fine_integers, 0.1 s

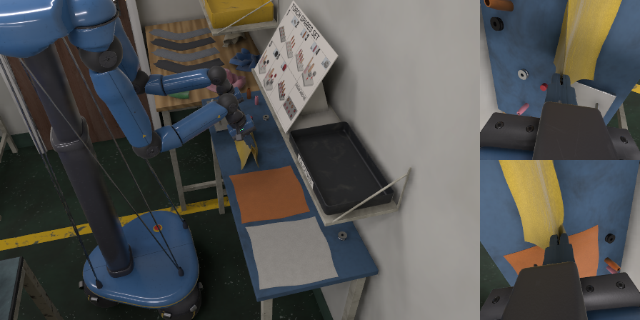R 526 -109 106, 36 -1 -93, 93 -5 37, 2. L 536 86 107, 36 -2 -93, -93 5 -36, 2. Base. Camera 165 -1334 1196, 18 71 -68, 96 -28 -4
52606,-10874,10647,20674,19621,3766,232,53645,8594,10682,-19676,20738,-3888,246,0,0,0

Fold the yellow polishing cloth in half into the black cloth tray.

52159,-10829,13156,20192,19094,4447,0,53207,8595,13161,-19234,20259,-4673,0,-21,4,-1
